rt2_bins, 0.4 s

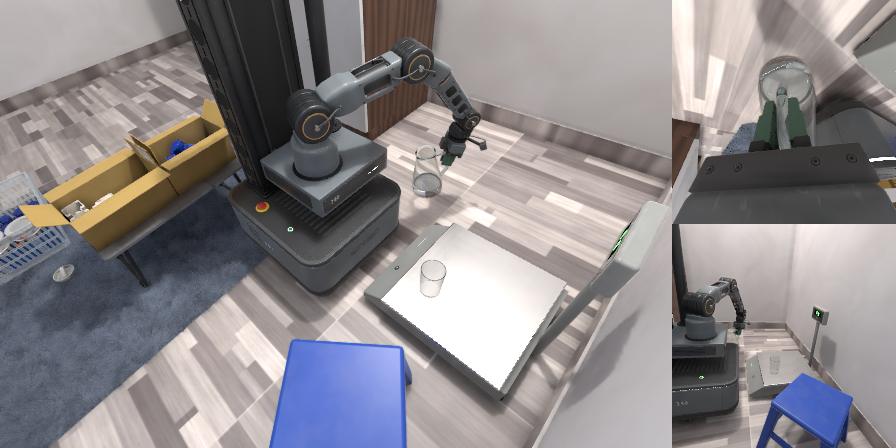R 257 470 218, -16 -15 -98, 68 -73 0, 13. Camera 742 -488 1044, -53 41 -74, 70 70 -11

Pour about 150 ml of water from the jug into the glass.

0 171 75 165 136 119 169 255
